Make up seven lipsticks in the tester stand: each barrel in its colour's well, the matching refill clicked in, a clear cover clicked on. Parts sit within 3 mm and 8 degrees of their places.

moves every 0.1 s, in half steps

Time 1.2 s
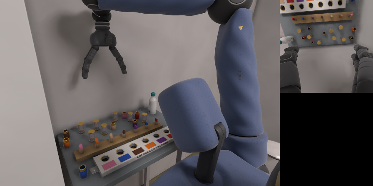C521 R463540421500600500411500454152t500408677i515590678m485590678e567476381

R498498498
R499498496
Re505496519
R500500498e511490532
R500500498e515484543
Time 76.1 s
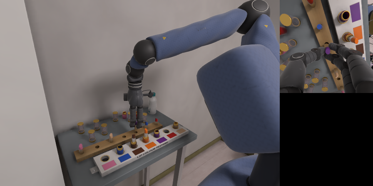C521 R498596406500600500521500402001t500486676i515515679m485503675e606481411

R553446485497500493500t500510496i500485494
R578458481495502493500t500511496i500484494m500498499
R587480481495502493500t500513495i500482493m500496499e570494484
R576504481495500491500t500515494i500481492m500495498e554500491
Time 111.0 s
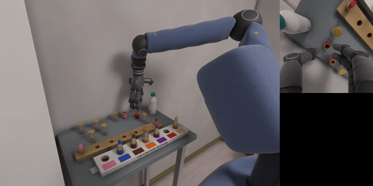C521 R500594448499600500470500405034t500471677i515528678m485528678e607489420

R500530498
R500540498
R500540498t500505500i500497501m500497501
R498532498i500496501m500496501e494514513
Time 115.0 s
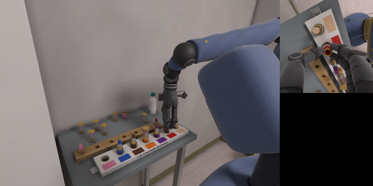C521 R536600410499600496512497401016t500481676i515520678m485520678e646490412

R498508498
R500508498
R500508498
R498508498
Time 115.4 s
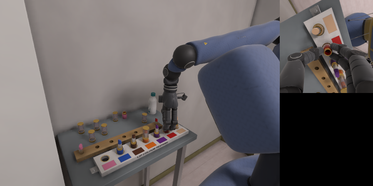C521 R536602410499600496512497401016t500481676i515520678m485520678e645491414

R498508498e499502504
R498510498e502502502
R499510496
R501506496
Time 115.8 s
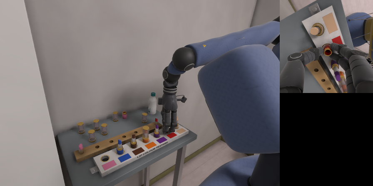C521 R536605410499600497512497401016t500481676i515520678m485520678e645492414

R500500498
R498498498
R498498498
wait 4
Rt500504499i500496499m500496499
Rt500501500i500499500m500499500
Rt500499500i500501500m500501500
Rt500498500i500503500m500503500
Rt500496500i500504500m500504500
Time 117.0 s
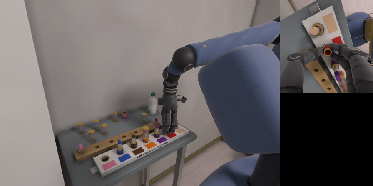C521 R536605410499600496512497401020t500479677i515522678m485522678e645492414

Rt500493500i500506500m500506500
hold
Ri500502500m500502500
hold
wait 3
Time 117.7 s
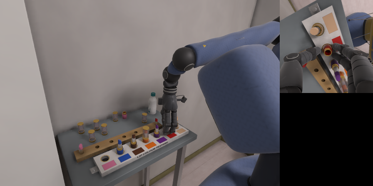C521 R536605410499600496512497401031t500473677i515526678m485526678e645492414

R500486498
R500472498
R498460498
R494454501t500501500i500499500m500499500
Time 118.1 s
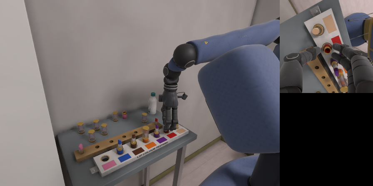C521 R536600410499600497512497401031t500472677i515526678m485526678e646490412

R479456517500496500500t500504499i500496499m500497499e489482484
R463464536502494498500t500502500i500497500m500498500
R451478548504492499500t500503499i500497499m500497499
R449494550506490499500t500500501i500499500m500499500
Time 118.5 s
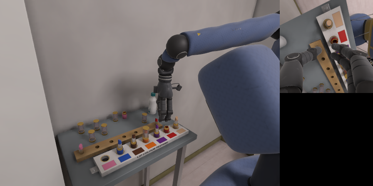C521 R529592418500600498517498401026t500475676i515523678m485524678e639486411

R461502538504492501500i500501500
R476502522504494501500t500499500i500501500e479498504
R490500508
R496498499
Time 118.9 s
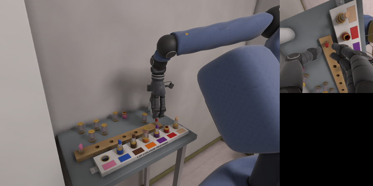C521 R524593424500600500521500402026t500475676i515524678m485523678e632485412

hold
hold
R498514498
R498530498
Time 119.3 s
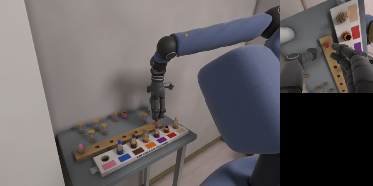C521 R523596424500600500521500402027t500475676i515524678m485523678e632486412

R500538498
R500538498t500503500i500496500m500496500
R498530498t500504500e497512516
R498520498i500495500m500496500
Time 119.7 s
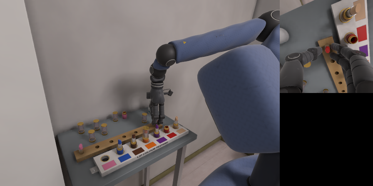C521 R523603424500600500521500402021t500477676i515521678m485521678e631489417

R499510496t500504500i500495500m500495500
Rt500504500i500495500
Rt500504500i500495500m500495500
Rt500504500i500495500m500495500
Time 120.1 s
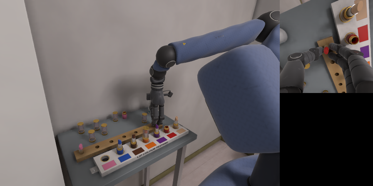C521 R523605424500600500521500402012t500482676i515516678m485516678e630490417

Rt500504500i500495500m500495500
Rt500499500i500501500m500495500
Rm500495500
Ri500501499m500495500
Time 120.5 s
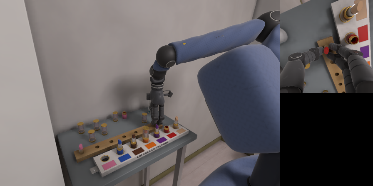C521 R523604424500600500521500402009t500481676i515516678m485510678e630490417

R500496498t500504499i500496499m500498499
R500490498t500512496i500489497m500493497
R498482498t500520492i500484494m500488494
R498474498t500520490i500482492m500487493
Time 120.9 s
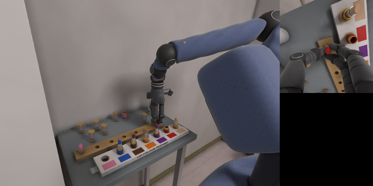C521 R523603424500600500521500402001t500486675i515515678m485504675e631489417

R501468494t500518491i500479491m500490495
R511462482498500498500t500516493i500478491
R525460464497500495500e519482473
R536464447495500491500i500477490e522480469
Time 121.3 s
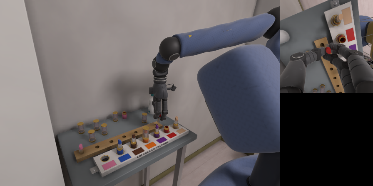C521 R527594419502600498521498402000t500488675i515516679m485500673e634486412

R541474438494500489500e521484475
R533486451494500491500e515492484
R522496467495500493500e507496495
R509500483497500495500
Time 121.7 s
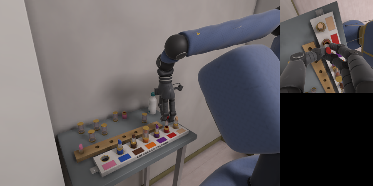C521 R534592409507600495521494402000t500488675i515516679m485500673e637483407

R501500494
hold
hold
R498498498498500500500
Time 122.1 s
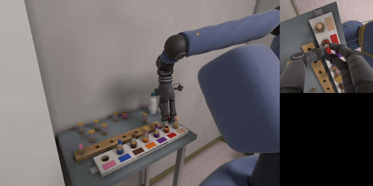C521 R534592409508600494521493403000t500488675i515516679m485500673e637483408

R498500498496500499500
R500504500494500499500
R500506500
R498508498
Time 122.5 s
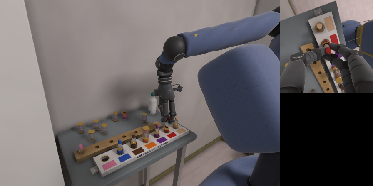C521 R534594410508599491521490403000t500488675i515516679m485500673e637484409

R499508496t500515493i500476489
R500508498
R500510498
R498510498
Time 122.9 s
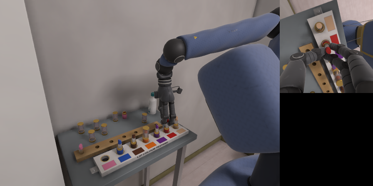C521 R534596409508599491521490403000t500488675i515516679m485500673e636486411

R498508498
R498508498
R501508496
R501508496
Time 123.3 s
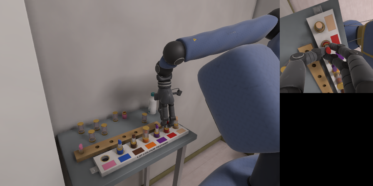C521 R534599409508599491521490403000t500488675i515516679m485500673e636487412

R498508498
R498510498
hold
R498498498t500514494i500475489
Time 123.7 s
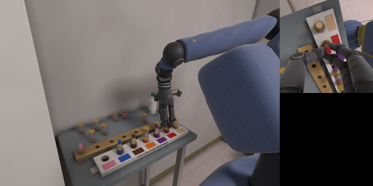C521 R534599409508599491521490403000t500488674i515516678m485500673e635487413

hold
hold
hold
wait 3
R500498498
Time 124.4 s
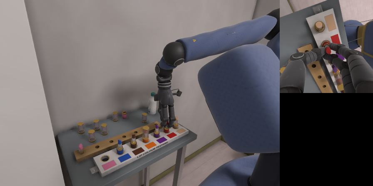C521 R534599409508599491521490403000t500488675i515516678m485499673e636487413

Rt500510496i500481492m500496498
Rt500504499i500493498m500499500
Rt500499500i500501500m500501500
Rt500498500i500502500m500502500
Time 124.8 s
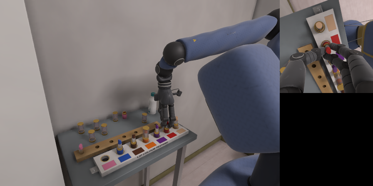C521 R534599409508599491521490403000t500487675i515518679m485500674e636487413

Rt500497500i500503500m500503500
Rt500496500i500503499m500505500
Rt500491501i500505499m500515503
Ri500503499m500516503
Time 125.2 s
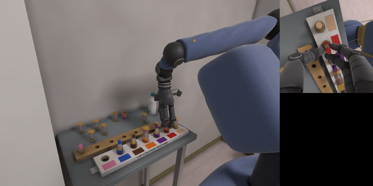C521 R534599409508599491521490403012t500481676i515522678m485509675e636487413

Rt500495501i500501500m500514503
Ri500499500m500508502
Rm500504501
hold
Rm500502501
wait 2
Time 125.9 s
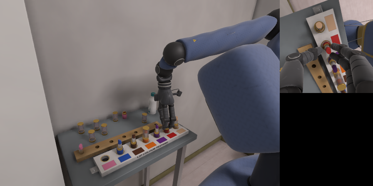C521 R534599409508599491521490403021t500477676i515522678m485521678e636487413

R498484498t500493500i500506500m500507500
R498468498
R499454496i500506500
R494448499
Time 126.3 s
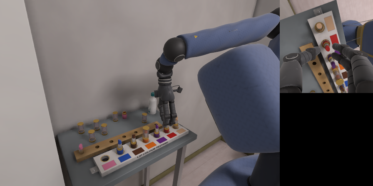C521 R534595409508599491521490403032t500472676i515526678m485526678e637485410

R467456513502506502500e480484486
R437472525504516503500e453488500
R413488533506524503500e432496517
R404500540507530505500e428506526
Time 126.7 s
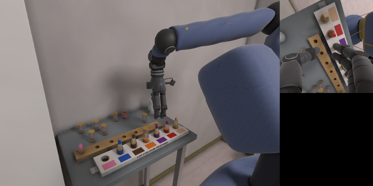C521 R522587415506600493510492401035t500470676i515528678m485528678e627482410

R403506542507534505500e428512528
R404508540507534507500e428514528
R402510540509534508500e426516526
R402512538511534508500e425518523
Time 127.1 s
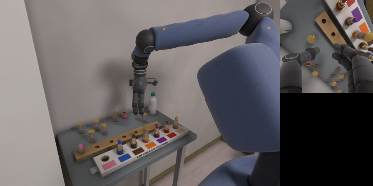C521 R500589425501600496485497401035t500470676i515528678m485528678e609484415

R402514538509534508500e423522521
R404514540509534508500e422522519
R410516539509534508500e426522517
R419514533509534508500
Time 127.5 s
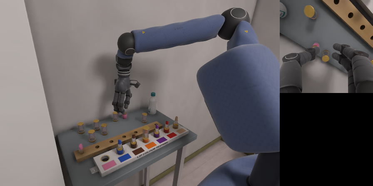C521 R479592435497600502460501409035t500470676i515528678m485528678e591488419

R441510522509528506500
R463508512507518505500
R483502505503510505500
hold
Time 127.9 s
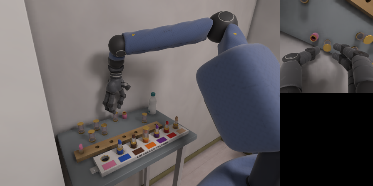C521 R470594439494600507446503416035t500470676i515528678m485528678e584491420

R498498498502500500500
hold
R499500496
R500508498
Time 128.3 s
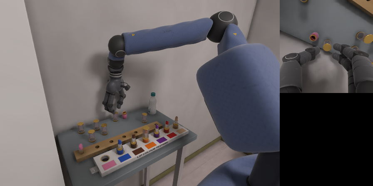C521 R470595439494600508446503416035t500470676i515528678m485528678e583491420

R498518500
R498526500
R498526498t500504500i500495500m500496500
R500520498m500495500
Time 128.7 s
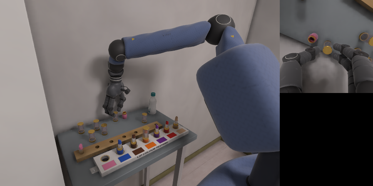C521 R470600439494600508446503416034t500471676i515528678m485527678e583494423

R501514496t500504500i500495500m500495500
Rt500504500i500495500m500495500
R498500498t500504500i500495500m500495500
Rt500504500i500495500m500495500
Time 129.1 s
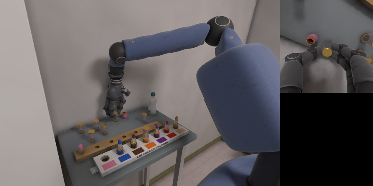C521 R470602439494600508446503416022t500476676i515521678m485521678e583495424

Rt500504500i500495500m500495500
Rt500504499i500496499m500496499
Rt500515494i500489495m500489495
Rt500525489i500481492m500481492
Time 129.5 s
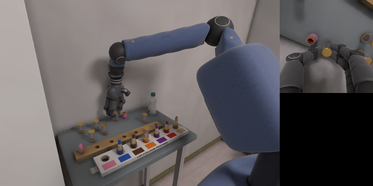C521 R470602439494600508446503416017t500478676i515518678m485518678e583495424

Rt500528487i500479491m500479491
Rm500479491
R498492498m500478491
R498484498
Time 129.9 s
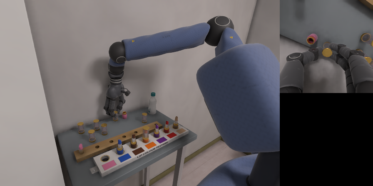C521 R470601439494600508446503416015t500480676i515517677m485518678e583495424

R499478496
R503472494e504488489
R512468490500494500500e515484486
R524464482498488500500e529482487
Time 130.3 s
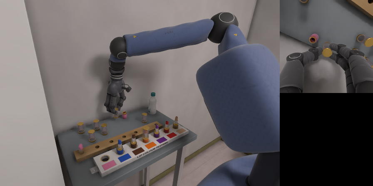C521 R472595438494600507449503414015t500480676i515517677m485518678e585491421

R546466468498482498500
R565468453498476498500
R572468446496474499500
R574472446496474497500e577484489
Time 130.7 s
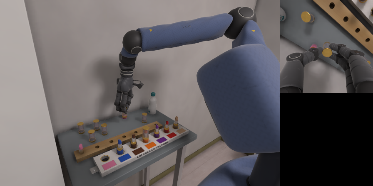C521 R486589428493600505465502406015t500480676i515517677m485518678e599487418

R574474446496474497500e574484483
R574474446496474497500e574488483
R574476446496474497500e574490485
R574476446496476497500e572492482
